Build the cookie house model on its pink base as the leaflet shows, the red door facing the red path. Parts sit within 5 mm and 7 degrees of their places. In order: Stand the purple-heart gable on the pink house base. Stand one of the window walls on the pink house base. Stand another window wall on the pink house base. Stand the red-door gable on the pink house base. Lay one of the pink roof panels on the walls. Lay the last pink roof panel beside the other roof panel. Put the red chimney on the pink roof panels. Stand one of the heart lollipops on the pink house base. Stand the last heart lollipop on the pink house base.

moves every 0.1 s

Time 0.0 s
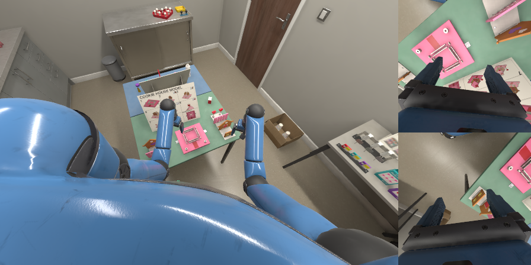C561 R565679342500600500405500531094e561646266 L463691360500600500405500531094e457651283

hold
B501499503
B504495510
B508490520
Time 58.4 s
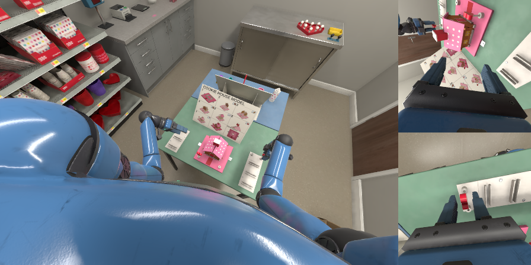C561 R611715323500600500453500412036e573649254 L478684352580560497443577529080e452653276

R500503499500500500500
hold
R500499500
R500500500500500500464
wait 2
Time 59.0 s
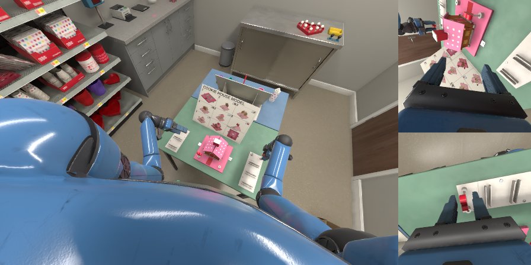C561 R611716323500600500453500412030e573649254 L478684352580560497443577529080e452653276

hold
hold
hold
R500498500
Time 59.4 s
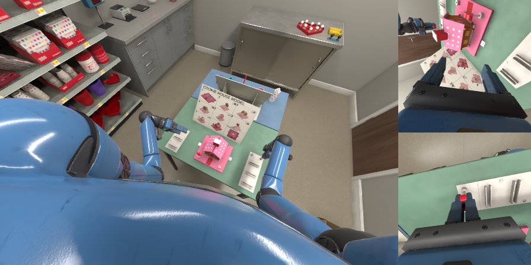C561 R611716323500600500453500412011e573649254 L478684352580560497443577529080e452653276

R500490500
R499482500
R495478499
R488478497
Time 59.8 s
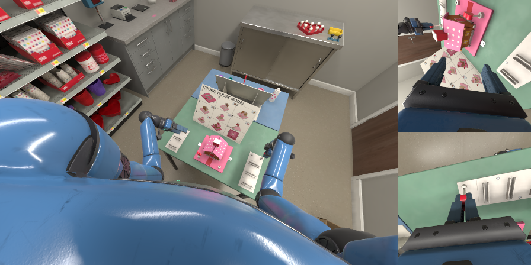C561 R610709323500600500453500412011e572650253 L478684352580560497443577529080e452653276

R473483494
R459490492
R450496489
R445498488
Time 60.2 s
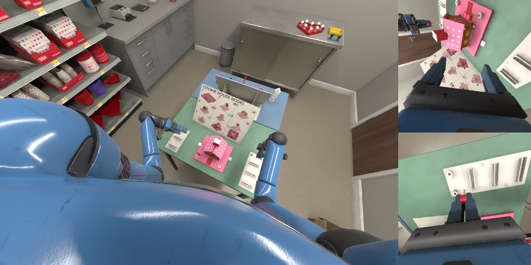C561 R594704319501600500453500412011e565652245 L478684352580560497443577529080e452653276

R443500488
R444501488
R444500488500499501500
R443500489
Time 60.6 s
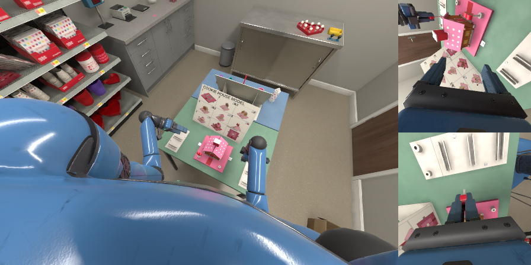C561 R569704314501600500454500411011e559654235 L478684352580560497443577529080e452653276

R443500489
R445501488
R451501490
R459501492
